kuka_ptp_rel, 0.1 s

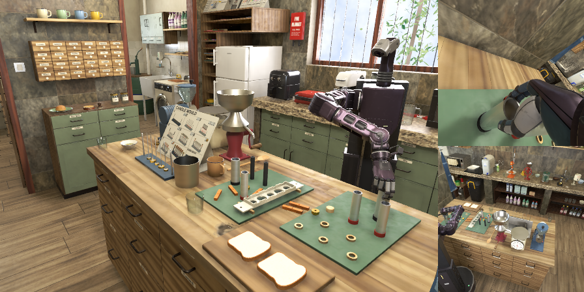R joints 97 18 -111 91 59 -54 72, 570 27 1016, -1 0 -100, 96 28 -1, 32, tips 13 16 104, 20 61 105, 5 60 105, -8 33 51, -17 33 46. Torso joints 742. Base. Camera 1689 -102 1537, -86 -39 -33, -41 91 -1

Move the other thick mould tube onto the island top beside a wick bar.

PTP_REL {A1 1.19, A2 0.24, A3 0.63, A4 0.69, A5 1.28, A6 -0.88, A7 -0.53}
GRIP(17.4)
SET_thumb({thumb_x -0.2, thumb_y -6.0, thumb_z 4.1})
SET_index({index_x 0.4, index_y 2.8, index_z 1.9})
SET_middle({middle_x 0.2, middle_y 2.7, middle_z 2.0})
SET_ring({ring_x 0.2, ring_y -0.1, ring_z -1.6})
SET_little({little_x 0.0, little_y -0.1, little_z -1.0})
